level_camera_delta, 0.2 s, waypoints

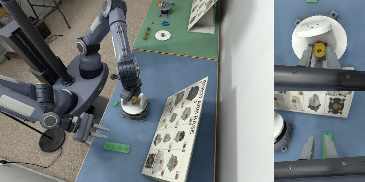R -203 676 226, 78 62 -8, -11 1 -99, 22. L -83 702 408, 0 100 0, 55 0 84, 28. Base. Camera 813, -8 84 54, 100 9 0

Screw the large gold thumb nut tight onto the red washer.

R500500500500498500500 L500500500499599500472 B500501500
